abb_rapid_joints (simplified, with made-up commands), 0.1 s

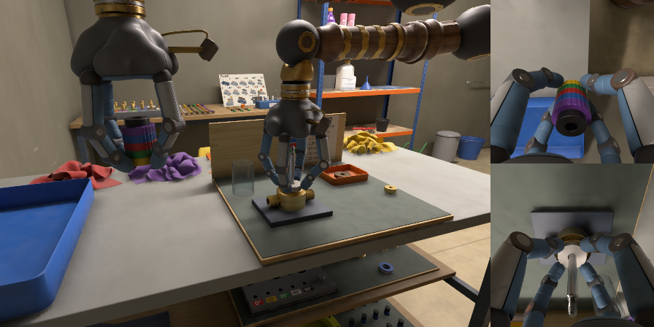R joints 20 72 -92 95 72 -89 44, 645 43 88, 0 0 -100, 86 51 0, 41, tips 0 -30 179, 30 0 179, 0 31 179, -31 0 179. L joints -41 80 87 112 -81 -97 -41, 622 358 210, 0 0 -100, -87 -49 0, 41, tips 0 30 179, 31 0 179, 0 -30 179, -30 1 179. Torso joints 402. Camera 202 439 331, 80 -50 -33, -53 -85 -2
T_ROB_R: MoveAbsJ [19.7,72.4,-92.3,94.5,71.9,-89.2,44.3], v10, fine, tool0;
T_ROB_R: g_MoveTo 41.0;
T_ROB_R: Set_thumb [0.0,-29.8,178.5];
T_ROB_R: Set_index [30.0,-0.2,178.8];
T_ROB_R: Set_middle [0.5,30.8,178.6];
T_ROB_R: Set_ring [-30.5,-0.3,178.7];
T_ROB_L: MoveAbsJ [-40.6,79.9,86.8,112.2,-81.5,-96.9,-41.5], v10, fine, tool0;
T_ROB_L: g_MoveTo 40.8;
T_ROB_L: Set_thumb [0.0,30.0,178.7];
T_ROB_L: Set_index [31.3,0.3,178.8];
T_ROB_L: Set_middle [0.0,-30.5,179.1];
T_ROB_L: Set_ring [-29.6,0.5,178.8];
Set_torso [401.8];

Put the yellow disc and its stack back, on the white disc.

T_ROB_R: MoveAbsJ [19.7,72.2,-92.2,94.2,72.2,-89.1,44.0], v20, fine, tool0;
T_ROB_R: g_MoveTo 42.2;
T_ROB_R: Set_thumb [0.0,-30.8,178.5];
T_ROB_R: Set_index [31.0,-0.2,178.8];
T_ROB_R: Set_middle [0.4,31.8,178.6];
T_ROB_R: Set_ring [-31.6,-0.3,178.7];
T_ROB_L: g_MoveTo 26.1;
T_ROB_L: Set_thumb [0.0,24.1,175.8];
T_ROB_L: Set_index [22.2,-0.3,174.8];
T_ROB_L: Set_middle [1.3,-19.8,174.3];
T_ROB_L: Set_ring [-22.6,0.0,175.8];
